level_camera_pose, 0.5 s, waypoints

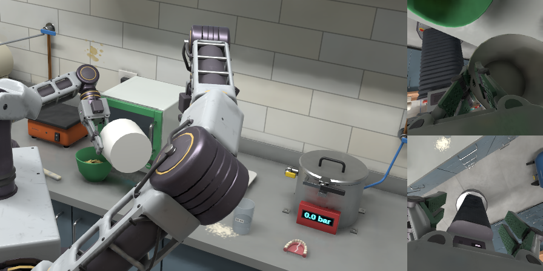R 34 528 1068, 0 100 0, 35 0 -94, 112. L -240 761 1534, 34 64 -68, 89 2 46, 10. Camera 929, 3 42 91, 100 -8 0
R509632517500600500535500406112 L440690633534564432589502546010

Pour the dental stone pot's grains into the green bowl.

R508632517500600500535500406112 L450690625517587454594500535000
